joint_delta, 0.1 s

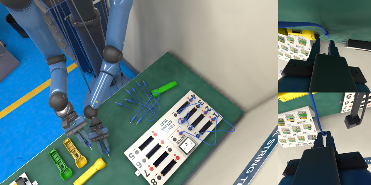R joints -2 0 114 15 -59 163, 602 -151 211, 80 24 -55, -30 95 -1, 12. L joints -42 27 46 -58 -42 -102, 627 -107 38, 83 2 -56, -3 100 -1, 26. Torso joints 738. Base. Camera 809 32 1011, -41 14 -90, 32 95 -1

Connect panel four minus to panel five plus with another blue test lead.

R499500501499500501488 L491545420486462565501 B500500500
